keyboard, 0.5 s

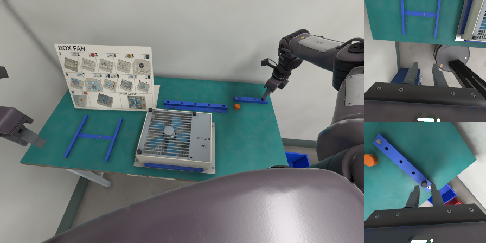R 430 596 537, 0 100 0, 71 0 70, 25. L -377 355 164, -1 100 0, 99 1 -11, 33. Base. Camera 652, 0 85 53, 100 0 0

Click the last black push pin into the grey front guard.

R> a2
